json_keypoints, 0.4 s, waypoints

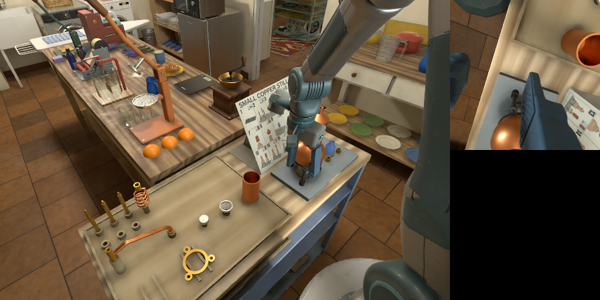R 368 -282 226, 0 -1 -100, 100 -5 0, 57. Base. Camera 148 234 738, 52 -55 -66, -74 -67 -3
{"arm": {"points": [368.1, -281.4, 346.4, 329.7, -280.4, 226.5, 406.3, -284.4, 226.4]}, "base": [0.0, 0.0, 0.000]}

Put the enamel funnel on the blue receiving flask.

{"arm": {"points": [469.2, -187.7, 292.4, 433.4, -197.6, 172.1, 507.3, -176.9, 172.8]}, "base": [0.0, -0.2, 0.000]}
